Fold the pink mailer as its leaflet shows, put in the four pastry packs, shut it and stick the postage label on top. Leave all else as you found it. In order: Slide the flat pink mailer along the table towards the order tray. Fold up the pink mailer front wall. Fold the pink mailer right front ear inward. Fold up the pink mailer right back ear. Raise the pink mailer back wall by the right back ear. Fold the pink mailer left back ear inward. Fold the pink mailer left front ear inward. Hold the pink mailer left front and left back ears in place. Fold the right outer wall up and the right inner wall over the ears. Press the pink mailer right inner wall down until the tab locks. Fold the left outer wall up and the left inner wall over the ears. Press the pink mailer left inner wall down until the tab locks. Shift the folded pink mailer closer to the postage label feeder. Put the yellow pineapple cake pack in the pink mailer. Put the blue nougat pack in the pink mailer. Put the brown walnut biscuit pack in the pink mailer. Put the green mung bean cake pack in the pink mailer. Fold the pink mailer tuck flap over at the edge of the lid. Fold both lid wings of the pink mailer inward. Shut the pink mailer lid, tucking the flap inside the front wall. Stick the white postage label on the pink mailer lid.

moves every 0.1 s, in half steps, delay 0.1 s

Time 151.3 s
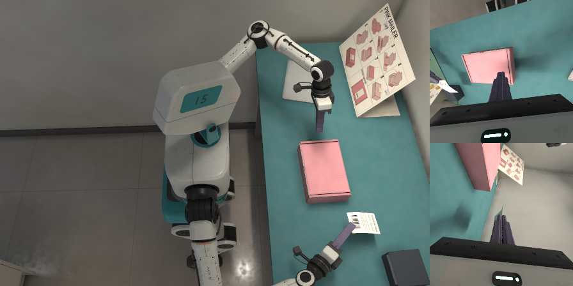C562 R601827345569512572509401508000e485820268 L588821428510594466496534594000e533769505

R468502576 L527500468
R481500545501500501500 L516500482
R488500530 L511500488
R490500529 L508502488
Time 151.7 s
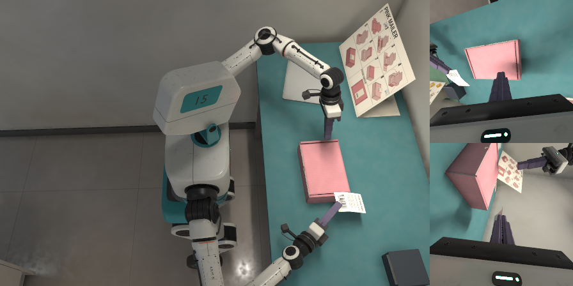C562 R595828359569512571510401507000e489813267 L593822422510594467496534594000e536769499

R488500530 L509502487
R488500530 L511500488
R490498529 L510500490
R486500533 L511504485
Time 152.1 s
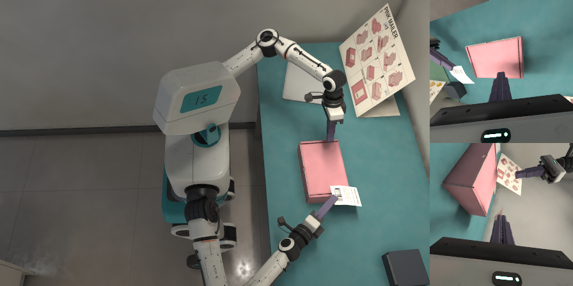C562 R593828366569512571509401507000e493807266 L596822419510594466496534594000e538769496

R479502546 L512508478
R475504559499502501500e546476510 L513510474
R476504562e550484514 L513510471
R469506575 L513518466
